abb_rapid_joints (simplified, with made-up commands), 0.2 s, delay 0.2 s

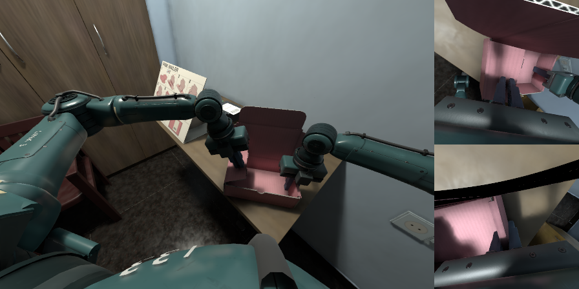R joints 81 38 -89 105 81 -87 63, 441 -135 15, 2 1 -100, 7 -100 -1, 9. L joints 88 39 -86 114 92 -69 77, 419 43 100, 9 -41 -91, 3 -91 41, 7. Torso joints 367. Base. Camera 108 24 439, 73 21 -65, 28 -96 0
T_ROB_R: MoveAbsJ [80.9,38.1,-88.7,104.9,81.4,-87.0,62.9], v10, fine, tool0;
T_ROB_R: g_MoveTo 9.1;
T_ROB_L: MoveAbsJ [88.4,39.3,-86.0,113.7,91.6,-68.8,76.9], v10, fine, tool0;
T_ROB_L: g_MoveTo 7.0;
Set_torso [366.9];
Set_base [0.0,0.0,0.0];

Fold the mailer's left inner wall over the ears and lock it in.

T_ROB_R: MoveAbsJ [79.7,37.9,-89.1,104.0,80.9,-86.2,62.1], v30, fine, tool0;
T_ROB_R: g_MoveTo 4.1;
T_ROB_L: MoveAbsJ [94.7,28.9,-90.8,105.0,95.1,-82.9,79.6], v300, fine, tool0;
T_ROB_L: g_MoveTo 27.9;
Set_base [0.1,-0.2,0.0];
